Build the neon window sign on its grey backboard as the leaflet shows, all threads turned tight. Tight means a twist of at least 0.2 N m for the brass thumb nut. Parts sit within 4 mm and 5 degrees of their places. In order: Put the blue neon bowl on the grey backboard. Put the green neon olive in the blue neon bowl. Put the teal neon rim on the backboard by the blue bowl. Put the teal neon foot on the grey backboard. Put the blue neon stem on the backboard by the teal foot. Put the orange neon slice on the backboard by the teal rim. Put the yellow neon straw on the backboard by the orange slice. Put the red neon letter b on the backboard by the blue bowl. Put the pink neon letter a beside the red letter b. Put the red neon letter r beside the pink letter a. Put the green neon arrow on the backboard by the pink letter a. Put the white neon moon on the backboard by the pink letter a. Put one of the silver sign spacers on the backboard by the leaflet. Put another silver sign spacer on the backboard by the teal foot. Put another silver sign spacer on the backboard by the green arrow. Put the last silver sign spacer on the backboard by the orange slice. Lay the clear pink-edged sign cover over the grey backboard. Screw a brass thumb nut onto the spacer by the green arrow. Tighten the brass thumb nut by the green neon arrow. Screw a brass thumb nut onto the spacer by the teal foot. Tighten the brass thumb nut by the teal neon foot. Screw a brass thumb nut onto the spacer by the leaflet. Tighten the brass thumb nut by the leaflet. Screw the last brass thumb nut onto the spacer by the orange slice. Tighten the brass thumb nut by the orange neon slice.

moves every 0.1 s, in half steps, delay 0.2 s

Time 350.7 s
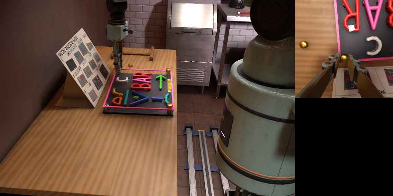C528 R463657633500600500474500403026e506485567

R500498500
hold
R500500500
hold
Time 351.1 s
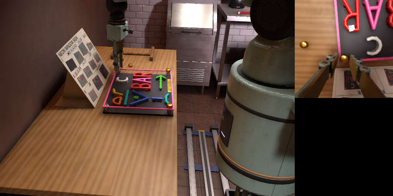C528 R463657633500600500474500403038e506484567

R500496500
R500484500
R502468504500496500500
R509454521500484500500
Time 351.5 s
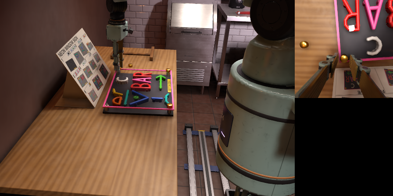C528 R463656633500600500474500403038e506483566

R517454541500468500503
R527474566498450499500
R534494583498434499504
R539502592500428500500
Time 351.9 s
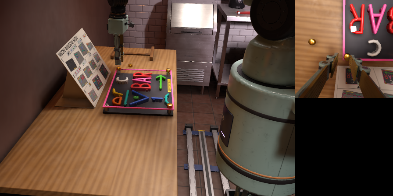C528 R464648637500600501486501401038e509480566

R539502595500428500500
R538504594502428501500
R534516583502436501500
R527540558503456500500
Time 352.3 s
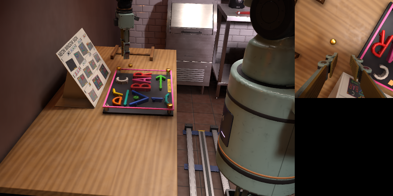C528 R472647655500600499536499407042e516489575

R514560533504474501500
R504562514
R502544504
R500522500
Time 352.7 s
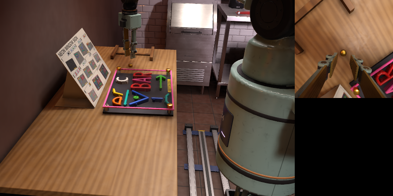C528 R477654668500600498566499425042e521504581

R500508500503500500500
R500498500
hold
R498506499
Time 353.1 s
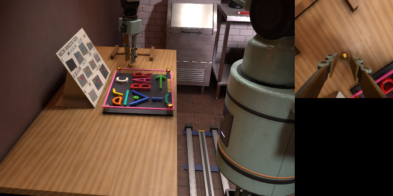C528 R478660669500600500567500426042e520508582

R501516498
R501530498
R500538500
R500536500
